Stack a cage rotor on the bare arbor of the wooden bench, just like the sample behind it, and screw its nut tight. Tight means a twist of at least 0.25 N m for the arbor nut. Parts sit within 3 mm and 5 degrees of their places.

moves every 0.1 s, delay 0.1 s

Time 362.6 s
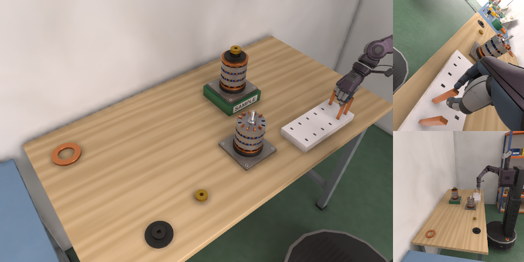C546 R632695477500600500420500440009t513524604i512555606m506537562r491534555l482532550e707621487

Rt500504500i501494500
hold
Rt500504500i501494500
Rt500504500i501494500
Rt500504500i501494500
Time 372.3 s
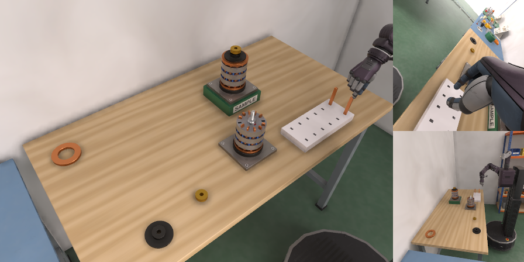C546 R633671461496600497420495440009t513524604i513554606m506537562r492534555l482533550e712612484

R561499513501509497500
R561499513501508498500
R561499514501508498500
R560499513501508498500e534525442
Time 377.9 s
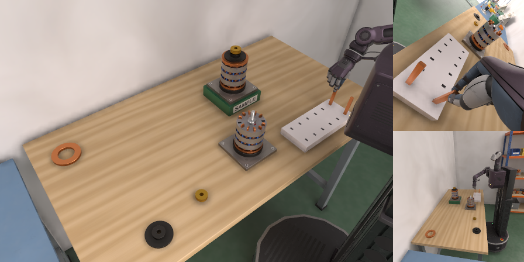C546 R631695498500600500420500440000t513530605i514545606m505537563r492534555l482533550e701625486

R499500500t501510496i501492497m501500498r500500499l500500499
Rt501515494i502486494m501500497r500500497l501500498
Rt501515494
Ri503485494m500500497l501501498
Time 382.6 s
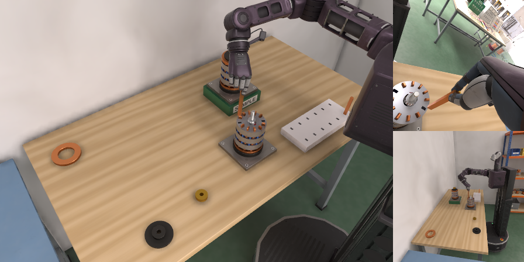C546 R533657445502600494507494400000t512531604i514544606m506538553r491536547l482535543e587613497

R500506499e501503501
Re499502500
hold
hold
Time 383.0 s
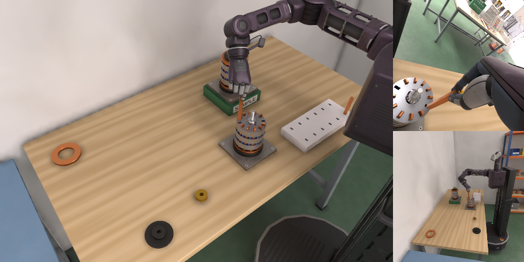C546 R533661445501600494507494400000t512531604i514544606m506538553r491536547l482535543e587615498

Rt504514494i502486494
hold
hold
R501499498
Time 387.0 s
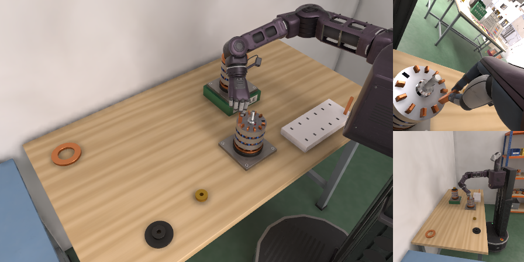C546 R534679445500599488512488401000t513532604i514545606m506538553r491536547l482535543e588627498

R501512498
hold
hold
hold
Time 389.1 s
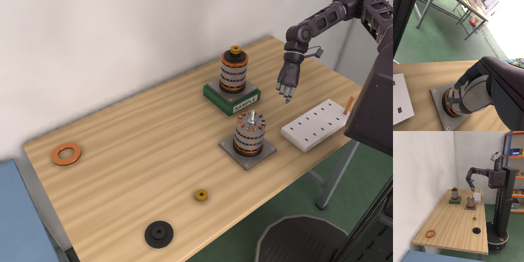C546 R577677463497600494469493405009t513524605i513555605m505536562r491534555l482533550e636620517

R553515525502515498500
R553515522502515499500
R552514518501514499500
R552513511501513498500
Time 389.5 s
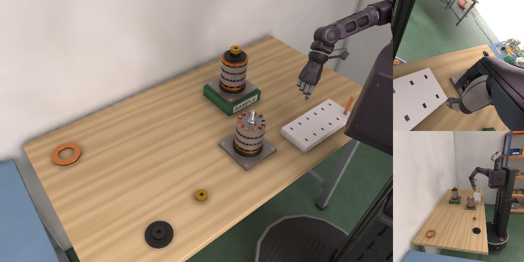C546 R597683473497600496450495413009t513524605i513555605m505536562r491534555l482533550e666623512

R550511507502512498500
R546507512502512498500e553504456
R541503521501511498500e545504457
R543501520501512498500e541504452
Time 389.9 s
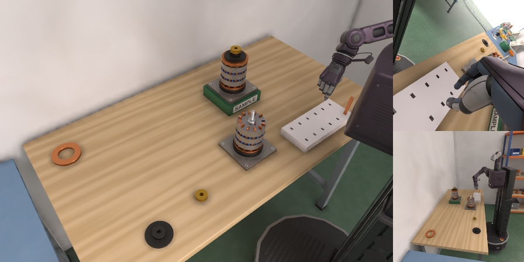C546 R617686478498600498436497423009t513524605i513555605m505536562r491534555l482533550e691624497

R548501514501513498500e541502444
R550502506501514498500e537497441
R545505502501512498500e528497447
R530512500501508498500
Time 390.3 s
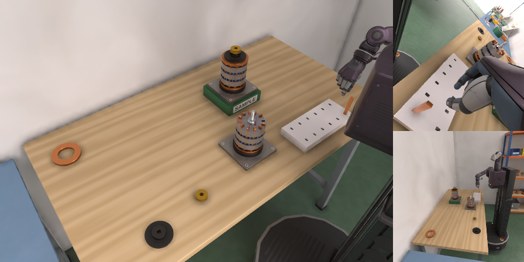C546 R635687483499600499424499435009t513524605i513555605m505536562r491534555l482533550e707625477

R514518500501504499500
R503519501
R499515501
R499508500
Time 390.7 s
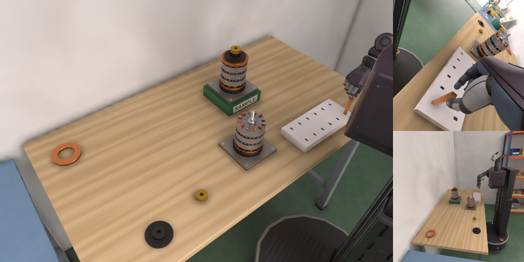C546 R642693483500600500420500440009t513524605i513555605m505536562r491534555l482533550e711625468

hold
hold
R498500500
R498500500
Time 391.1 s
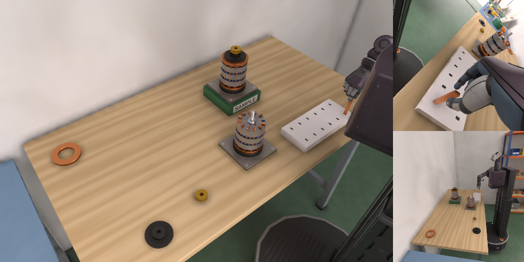C546 R642695483500600501420500440009t513524605i513555605m505536562r491534555l482533550e711625469

Rt500505500i501494500
hold
Rt500505500i501494500
Rt500505500i500494500
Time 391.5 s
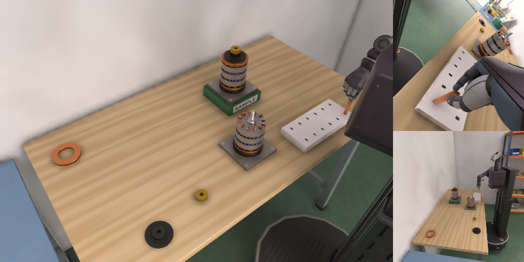C546 R641695483500600501420500440003t513528605i513550606m505536562r491534555l482533550e710625469

Rt500505500i500494500
Rt500505500i501494499
Rt500503499
Rt501509496i502491496m500500498r500500499l500500499
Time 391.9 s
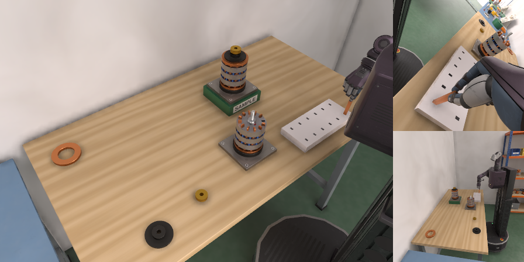C546 R641695483500600501420500440000t513531605i514546606m505536562r491534555l482533550e710625469

Rt501514494i502486494m501500497r500500497l501500498
Rt502515494i502486494
Rm500500497l501501498
Rm500500497r500500498l501500498
Rr500500498l500500498
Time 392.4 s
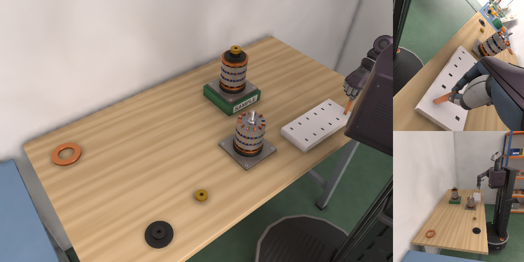C546 R641695483500600501420500440000t512532604i514545605m506536559r492534553l483533548e710625469

R498500500m500500497r500500498l500500498
R497500501
Rm500500497r500500498l500501498
hold
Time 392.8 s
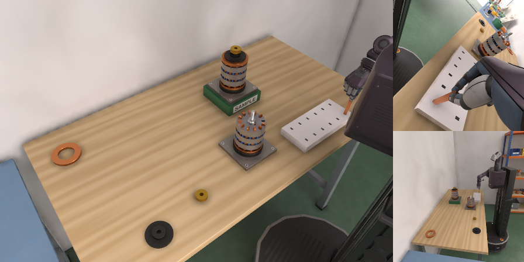C546 R641695484500600501420500440000t512532604i514545605m505536556r492534550l482533545e710625470

hold
R499493499m500501499r500501499l500501499
R499485500
R498473500
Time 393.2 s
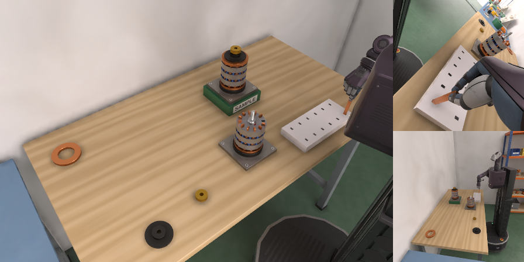C546 R641694484500600501420500440000t512532604i514545605m505537554r492534549l482534544e710625470

R496465500e502496493
R489461501499497500500r500501499e499498503
R479465503499494500500e492499520
R464478504499489500500e479500544
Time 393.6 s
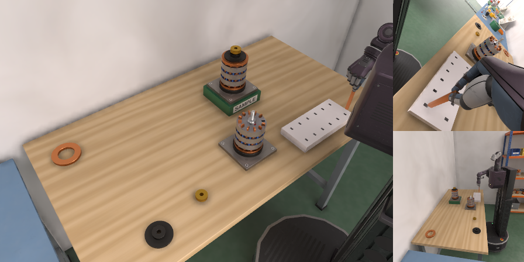C546 R640682484500600501421500439000t512532604i514545605m505537553r492535548l482535543e711623467

R453490502499485500500e469500558
R453497489499486501500e467501552
R460498478499488501500e470502540
R463494479499490501500
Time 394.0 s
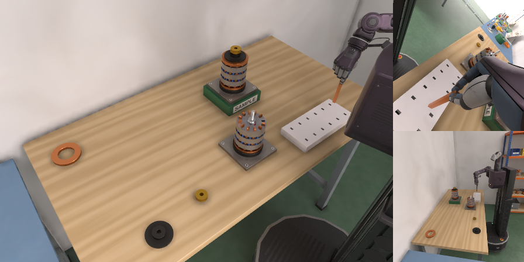C546 R624676484500600499432499426000t512532604i514545605m505537553r492535547l482535543e701623486

R460489490500489501500
R455485497499488501500
R453481496499487501500
R452478484499486500500
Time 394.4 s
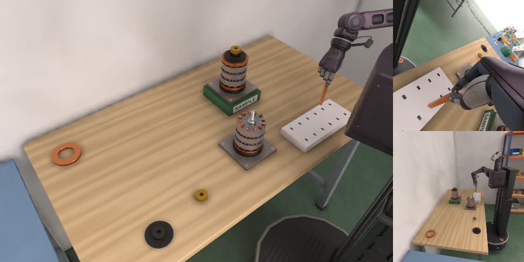C546 R609673478499600499444498417000t512532604i514545605m505537553r492535547l482535543e685623502

R453477472499484500500
R454476465499484501500
R454476465499484501500e429484518
R455477465499484501500
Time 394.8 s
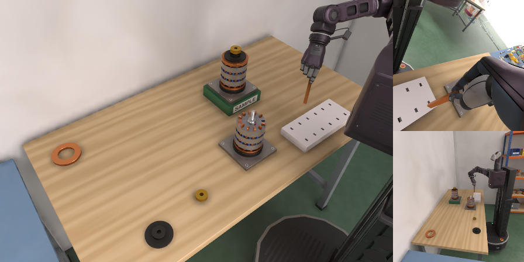C546 R591664470500600497463497407000t512532604i514545605m505537553r492535547l482535543e659619515

R453479466499484501500
R450485468498483501500
R448492472498483500500
R448498475498483500500e432499485
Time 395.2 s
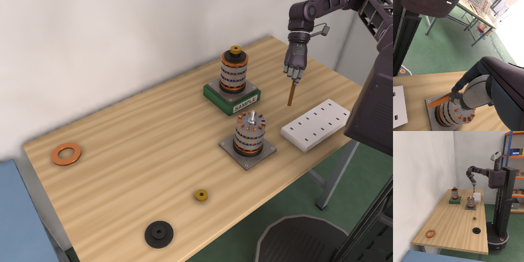C546 R573656457500600496484496401000t512532604i514545605m505537553r492535547l482535543e629614516

R452502479499485501500
R465507485500489501500t503514495r500501499
R480513491500493501500
R493514496
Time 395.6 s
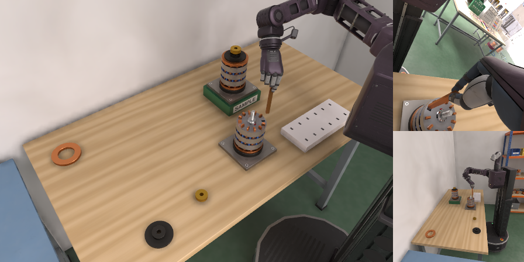C546 R555656448502600494504494400000t512532604i514545605m505537553r492536547l482535543e605615509

R498512498
R500506499
hold
hold
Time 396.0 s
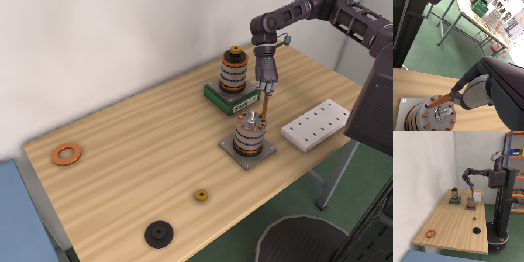C546 R553661448502600494507494400000t513532604i514545605m505537553r492536547l482535543e603618508

hold
hold
R501500498
R502500498
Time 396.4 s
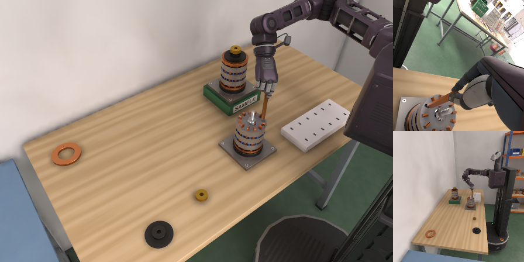C546 R553661448501600494507494400000t513532604i514545605m505537553r492536547l482535543e603618508

hold
hold
hold
R500500498
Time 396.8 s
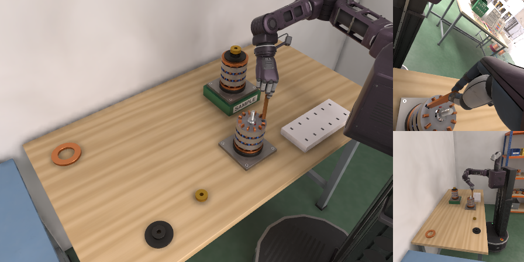C546 R553661447501600494507494400000t513532604i514545605m505537553r492536547l482535543e603618509

R500501498
R501502497
R501503498
R500503498
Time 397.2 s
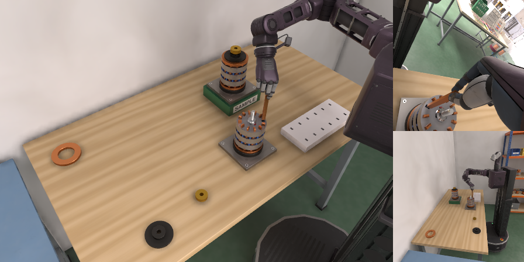C546 R553662447501600494507494400000t513532604i514545605m505537553r492536547l482535543e603618509

R500503499
R500503498
hold
R500502498
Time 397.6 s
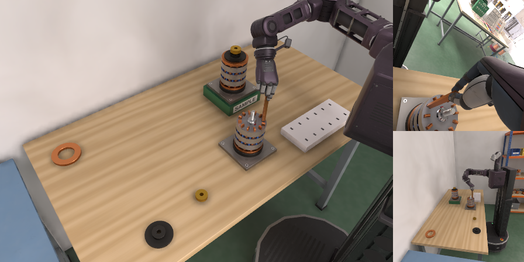C546 R553663447501600494507494400000t513532604i514545605m505537553r492536547l482535543e603619509

R501503498500501500500
R501504498500502501500
hold
hold
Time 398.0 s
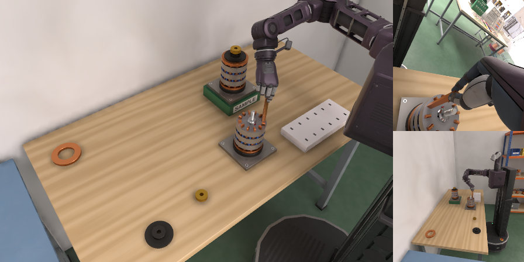C546 R553664447501600494505494400000t513532604i514545605m505537553r492536547l482535543e603619509

hold
R501504499501502501500
R502509499501503501500
R502515499501504502500
R501519499e503506502
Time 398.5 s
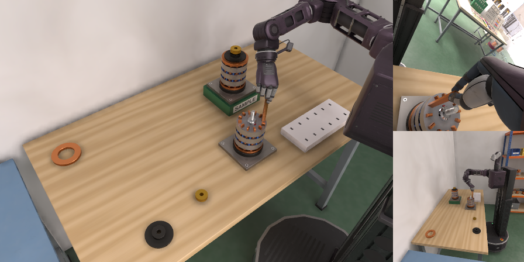C546 R554666447499600494503495400000t513532604i514545605m505537553r492536547l482535543e605620509

R501524498500502501500e501509500
R500527498e499512499
R500526499
R500523499
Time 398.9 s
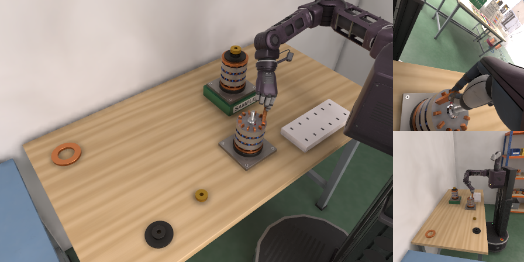C546 R554675447498600495500495400000t513532604i514545605m505537553r492536547l482535543e605624510

R500517499
R500511498t504514495
R500505499
hold
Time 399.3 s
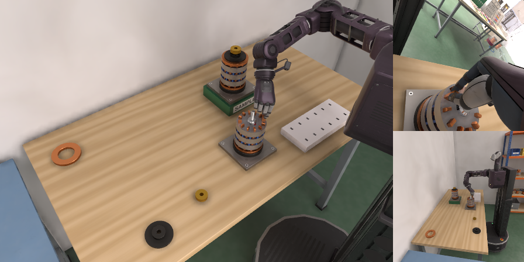C546 R554682447498600494500494400000t513532604i514545605m505537553r492536547l482535543e605628509

hold
hold
Rt501507498i501493498
R500498499t500499500i500499500
Rt500498500i500502500
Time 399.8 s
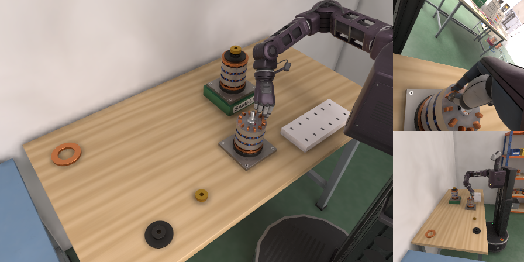C546 R554683447498600495500495400000t513532604i514546606m505537553r492536547l482535543e605629509

R500497498t501496500i500504499
R500491498t500493500i499509499m500500502r500500501l500500501
R500484498m500499504r500497503l500499503
R500475499t499497500i499505500m500500503r500499504
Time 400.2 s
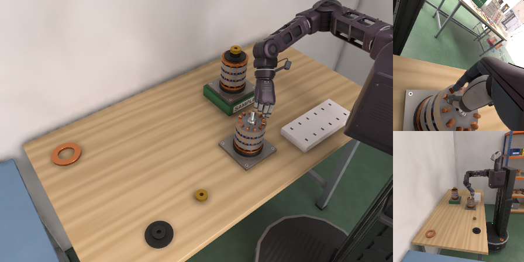C546 R554681447498600495500495400006t513526604i513552605m505537554r492536547l482535544e605628509

R500471499m500499506r500498504l501499504
R501478499r500500505l500500503
Rm500500504
Rm500500502l500500501
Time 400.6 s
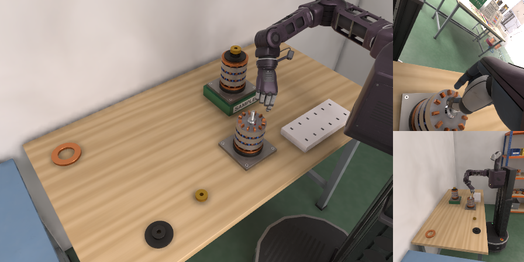C546 R554672447498600495500495400009t513524604i513555605m505536560r492534553l482534548e606623510

Rr500500502l501499502
Rm500500501
Rt500499500i500501500
Rt500492502i499510502
Rt500480502i499522502
Rt500471499i500527499
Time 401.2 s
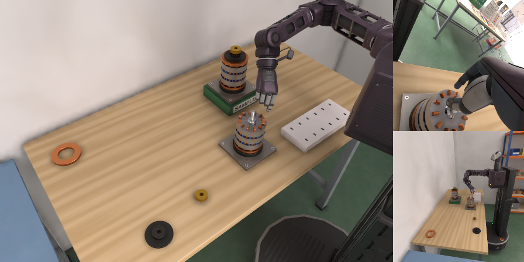C546 R554672447498600495500495400012t513522605i513558606m506536562r492534556l482533550e606623510

Rt500473497i501523496
hold
hold
hold
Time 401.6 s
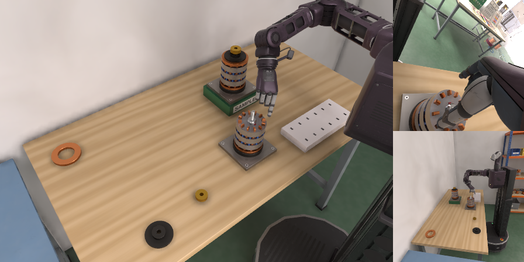C546 R554672447498600495500495400056t512492604i513584605m506536562r492534556l482533550e606623510

hold
R499495505500505500500t500508501i499494498e505493503
R498489512500510499500t500512497i500488491
R497483521500517498500t500513493i500488490
R496479527499522497500t500512487i501490488
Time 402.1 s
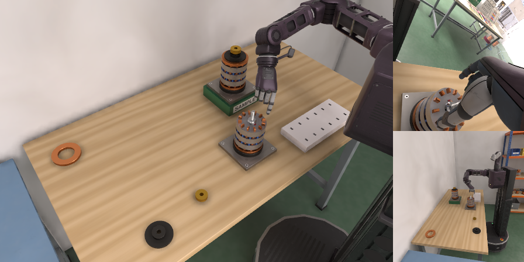C546 R554670449498600495494494400047t513497604i512577603m506536562r492534556l482533550e608621511

R495477530499525497500t501511489i501492493
R495477531499525497500t500509493i500497496
R496477530499525497500t500503497i500497499
R496477531499525497500t500502499i500499500e524484504
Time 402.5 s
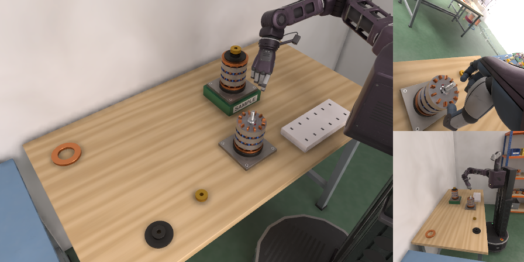C546 R552662461500600493464494407027t513512591i513566591m506536562r492534556l482533550e617617514

R496481531499525498500t500503500i500496500m500500499r500500499l500500499e523486503
R495485531499525498500t500502500i500499500m499500500r499500500l499500500e520488502
R495492531498525498500t500502500i500497500l500501500
R495497531498525498500t501500500i500501500m500500501l500500501
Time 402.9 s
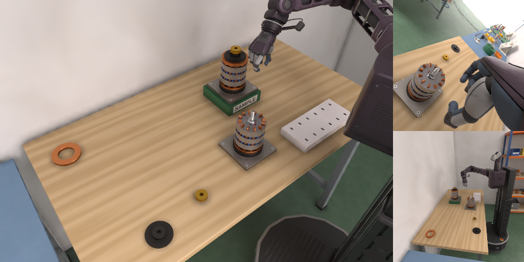C546 R550654474501600491434494425023t513514590i513564591m505536562r492534555l482533550e626611516

R496499531498525498500t500499500i500501500
R496499532498525498500t500499500
R496500531498524499500
R496500531498525499500e513496500
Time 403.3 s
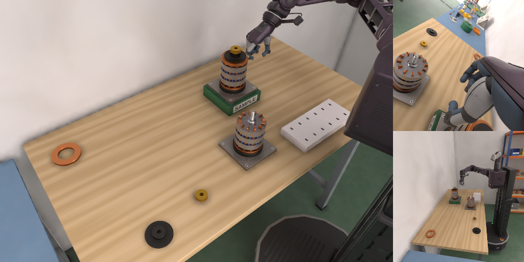C546 R548653486501599487413494451023t513514590i513564591m505536562r491534556l482533550e632610516

R496500531498525499500r501500500e510493499
R496499531498525499500
R496499531498525500500
R496499531497525500500
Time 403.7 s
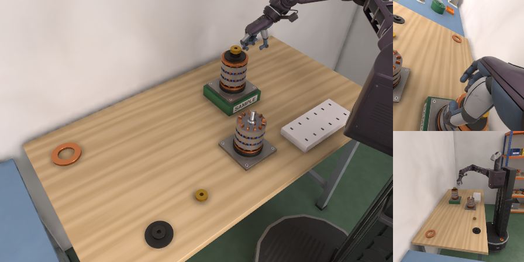C546 R546654499497599484402495483024t513514590i513564591m505536563r492534556l482533550e636609516

R496500531497525501500
R496499531498525501500
R496499530498525501500
R496499530497525501500
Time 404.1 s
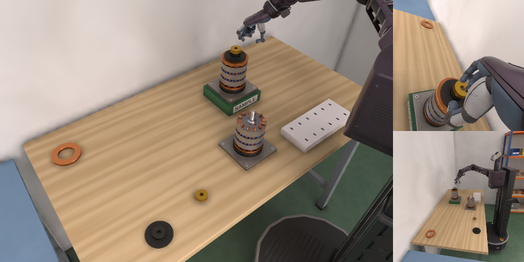C546 R545653512491598482402494517024t513514590i513564591m505536563r492534556l482533551e638608516

R496500531497525501500e497494499
R496499531498525501500
R497499530498525501500
R497500530498525502500
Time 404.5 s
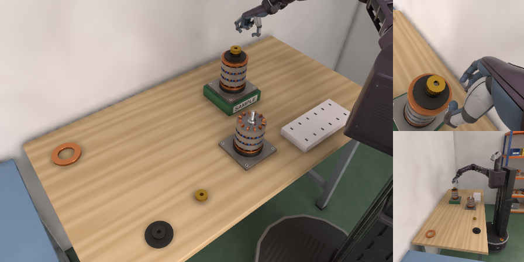C546 R543653524484597482413494549024t513514590i513564591m505536563r492534556l482533551e637606516

R497500531499526502500
R496500530499525502500
R496499530499525502500
R496499529498524503500
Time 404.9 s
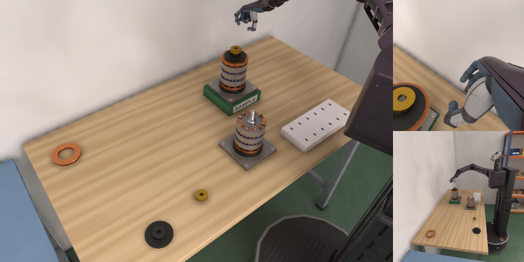C546 R541653537476596486435494575024t513514590i513564591m505536563r492534556l482533551e634605515

R497499523499521502500
R498499517499516502500e489496498
R499499508500509501500e492497499
R500499503
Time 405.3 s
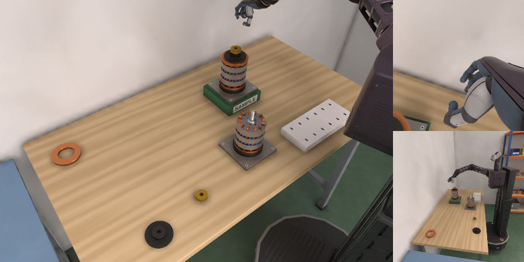C546 R539653547470595491459495591024t513514590i513564591m505536563r492534556l482533551e629605515

hold
hold
R500499498
hold
